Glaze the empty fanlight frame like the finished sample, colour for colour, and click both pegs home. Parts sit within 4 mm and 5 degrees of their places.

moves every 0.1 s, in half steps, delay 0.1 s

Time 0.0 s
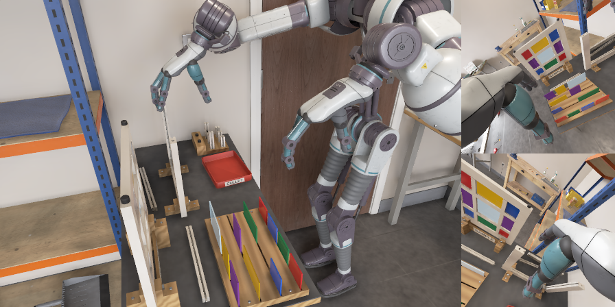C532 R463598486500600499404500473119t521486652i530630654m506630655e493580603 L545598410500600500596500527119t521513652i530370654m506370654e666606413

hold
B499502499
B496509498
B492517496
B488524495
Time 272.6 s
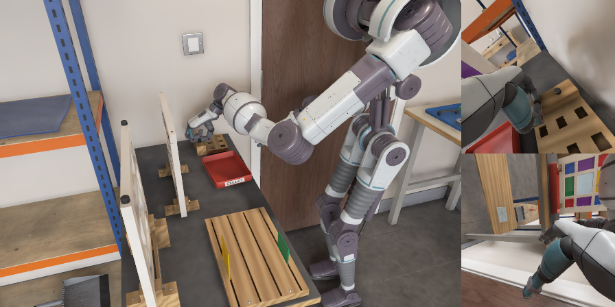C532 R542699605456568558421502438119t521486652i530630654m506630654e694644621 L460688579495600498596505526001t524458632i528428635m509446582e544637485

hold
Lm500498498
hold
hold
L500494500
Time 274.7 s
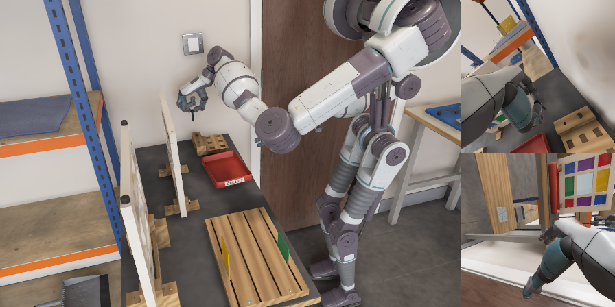C532 R542699605456568558421502438119t521486652i530630654m506630654e694644621 L455643573495600499596506526002t524458633i528428635m509444578e532621480

L473402465e472452483
L473404461e472446479
L471408459e465420461
L465412453t503488494e457392441
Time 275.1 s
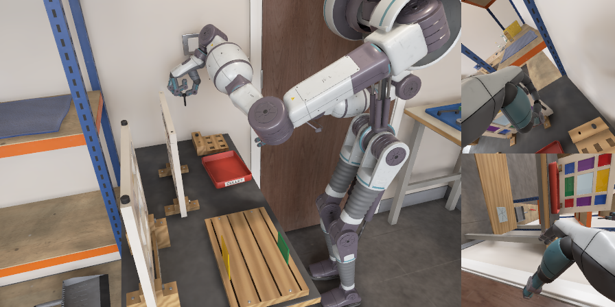C532 R542699605456568558421502438119t521486652i530630654m506630654e694644621 L449622565495600498596506526002t524458633i528428635m509444578e525608475

L459418445e463380431
L455426439e479408442
L453428437502500500500e491440456
L457446443e497464468
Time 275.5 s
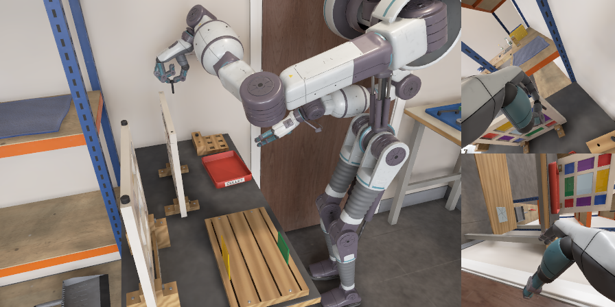C532 R542699605456568558421502438119t521486652i530630654m506630654e694644621 L440606552495600498596506526002t525458633i528428635m509444578e520588463

L461458451
L471484471
L480516488
L492524500
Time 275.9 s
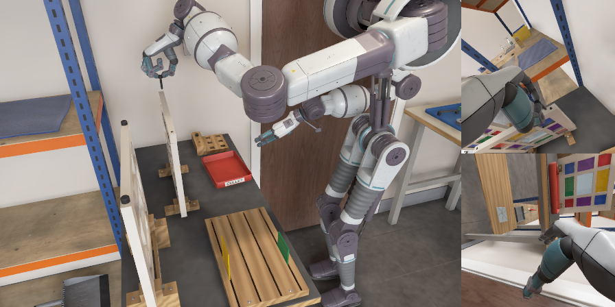C532 R542699605456568558421502438119t521486652i530630654m506630654e694644621 L434602545495600499596505526002t525458633i528428635m509444578e520586460

L496510502
hold
hold
hold
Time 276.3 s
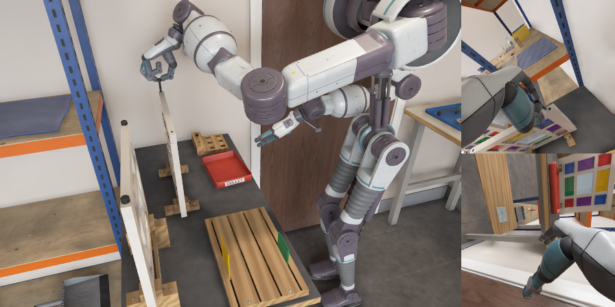C532 R542699605456568558421502438119t521486652i530630654m506630654e694645621 L433603546495600499596506526002t525458633i528428635m509444578e520586460

L500502500
hold
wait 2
L500500504
L498500508498500498500
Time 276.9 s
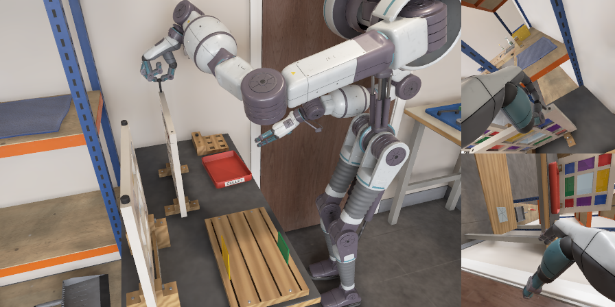C532 R542699605456568558421502438119t521486652i530630654m506630654e694645621 L433604546495600499596506526002t525458633i528428635m509444578e520587460

L498500512498500496500
L498500512
L498502510
L498506504
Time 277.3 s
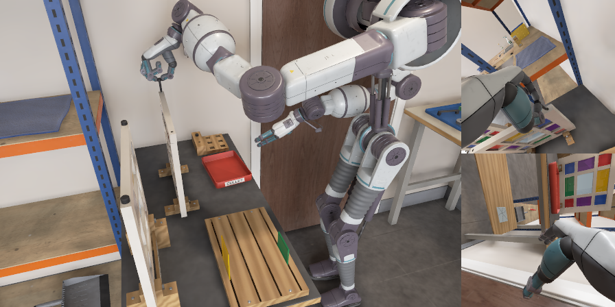C532 R542699605456568558421502438119t521486652i530630654m506630654e694645621 L433604548496600498596504526002t525458633i528428635m509444578e519586463

L500508500
L500508500
L500508500
L500508500
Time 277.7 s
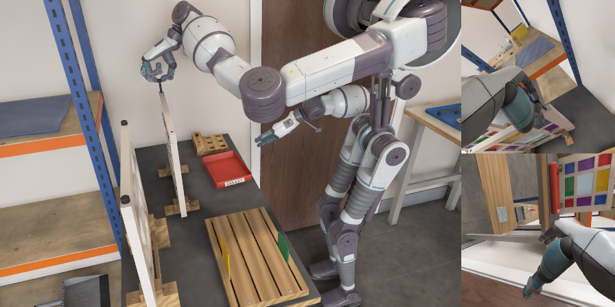C532 R542699605456568558421502438119t521486652i530630654m506630654e694645621 L433605548496600498596504526002t525458633i528428635m509444578e519587463

hold
hold
hold
hold
hold
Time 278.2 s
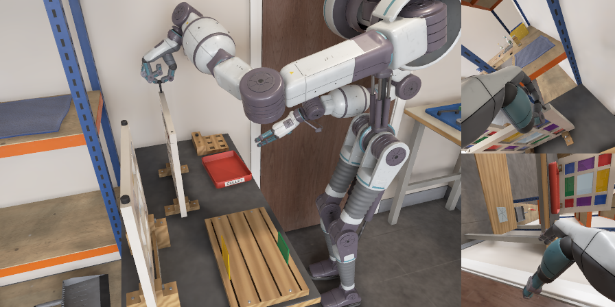C532 R542699605456568558421502438119t521486652i530630654m506630654e694645621 L433606548496600498596504526002t525458633i528428635m509444578e519587463

L500512500
L500522500
L500528498
L500524498
L500524500
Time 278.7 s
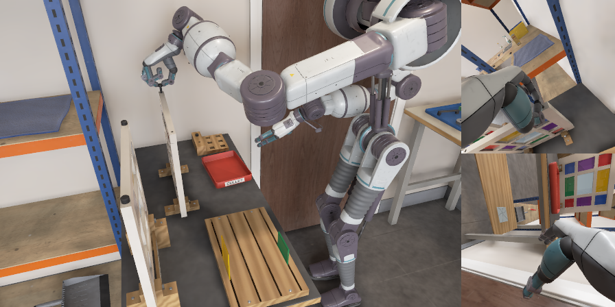C532 R542699605456568558421502438119t521486652i530630654m506630654e694645621 L433610548496600498596504526002t525458632i528428635m509444578e520590462

L500526500
L500528500e502508496
L498530500t502489496e502508496
L498528500
